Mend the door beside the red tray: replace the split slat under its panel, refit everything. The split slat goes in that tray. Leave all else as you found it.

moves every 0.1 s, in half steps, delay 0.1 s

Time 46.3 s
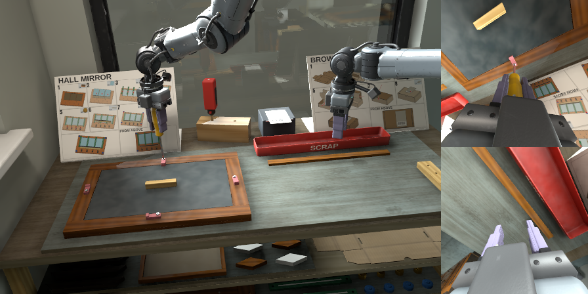C528 R579637517500600500543500590051e641568452 L442630526500600500416500555027e497544473

L484482484500510500500
L472494464
L484516466
L498526484
L515518496
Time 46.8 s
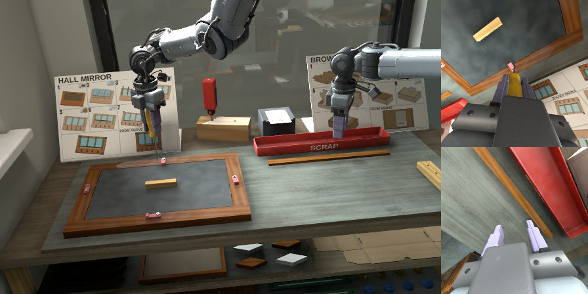C528 R580637516500600500543500590051e641568452 L439630520500600500419500559027e496547470

L525506497
L528500500
L526498505
L523500509
L522500515
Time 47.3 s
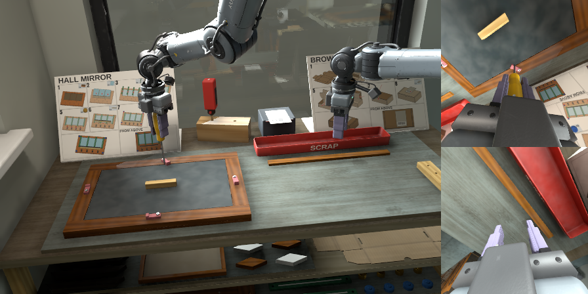C528 R580637517500600500543500590051e641568452 L445631521500600500419500559027e502549469

L518500520
L511496522
L505484511
L504472497500498500500
L511468477500486500500e513520479
